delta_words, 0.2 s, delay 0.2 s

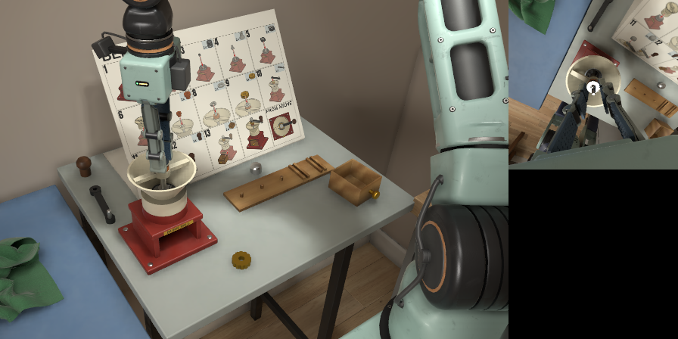R -127 487 649, 1 100 0, 14 0 99, 23. Base. Camera 679, 3 62 79, 100 -5 0

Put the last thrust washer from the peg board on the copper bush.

R right 0 open 22 B500500500
